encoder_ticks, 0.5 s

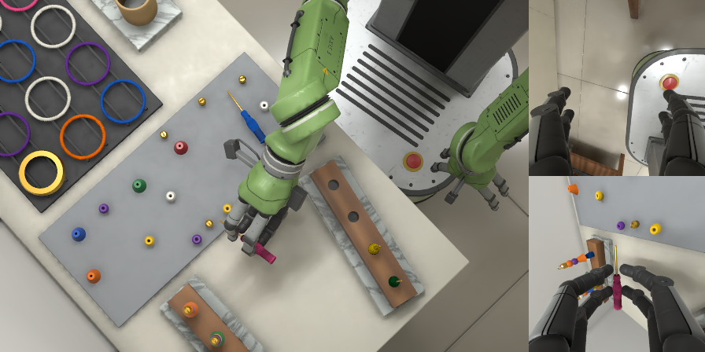R joints -25 -23 45 100 140 94 -1, 533 -40 875, 69 11 -72, -73 13 -68, 8, tips 18 -12 147, 18 12 147, -18 14 148, -18 -13 147. L joints -9 -24 1 60 150 50 -81, 140 239 393, -2 20 -98, 0 -98 -20, 126, tips 18 74 147, 18 -74 147, -18 -74 147, -18 74 147. Torso joints 638. Base. Camera 589 38 2146, -11 -9 -99, -59 81 0
1764,1788,2555,3184,3643,3123,2040,8,18,-12,147,18,12,147,-18,14,148,-18,-13,147,1946,1780,2065,2736,3753,2612,1128,126,18,74,147,18,-74,147,-18,-74,147,-18,74,147,638,0,0,2048

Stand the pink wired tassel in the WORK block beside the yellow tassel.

1473,1634,2479,3288,3341,2845,1911,8,18,-12,147,18,12,147,-18,6,144,-18,-7,145,1946,1781,2065,2735,3753,2612,1129,126,18,74,147,18,-74,147,-18,-74,147,-18,74,147,638,0,0,2048
